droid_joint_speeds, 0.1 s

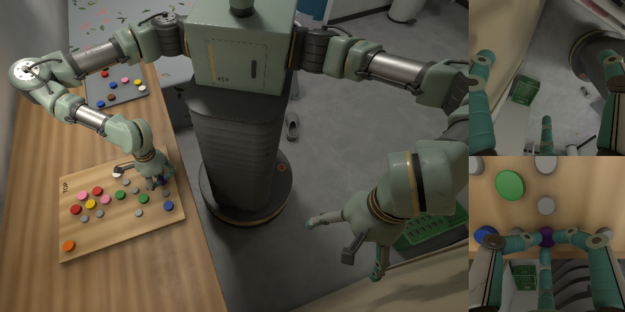R joints 96 47 -112 130 -124 88 55, 372 -202 825, 0 0 -100, -100 -6 0, 18, tips 0 -16 141, 16 8 141, -17 7 142. L joints 117 52 -103 93 -114 121 -91, 496 330 1041, 0 0 -100, 0 -100 0, 142, tips 0 82 147, 71 -41 147, -71 -41 147. Torso joints 300. Base. Camera 683 151 1574, -50 -15 -85, -23 97 -4

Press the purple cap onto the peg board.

[0.12, -0.02, -0.09, 0.01, 0.10, -0.07, 0.03, 0.89, 0.000, -0.014, 0.022, 0.012, 0.009, 0.032, -0.012, 0.009, 0.036, -0.01, 0.00, 0.00, 0.00, 0.00, -0.01, 0.01, 0.00, 0.000, 0.000, 0.000, 0.000, 0.000, 0.000, 0.000, 0.000, 0.000, 0.005, 0.000, 0.000, 0.00]
